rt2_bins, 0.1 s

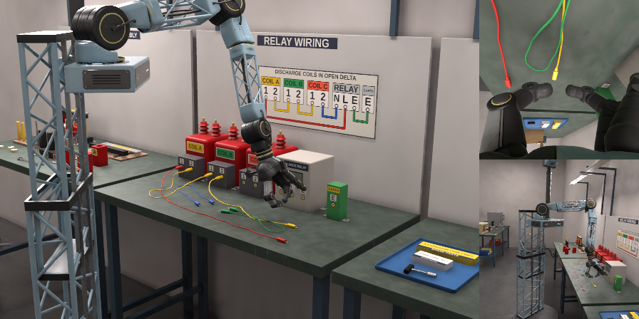R 640 150 83, 34 -13 -93, 52 85 8, 21, tips 0 -23 158, 30 125 157, 0 21 160, -30 124 158. Base. Camera 459 -1898 763, 1 97 -24, 100 -1 0

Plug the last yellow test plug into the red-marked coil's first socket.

0 129 128 126 128 128 127 219 128 128 128 128 128 128 128 128 128 128 128 128 128 128 128
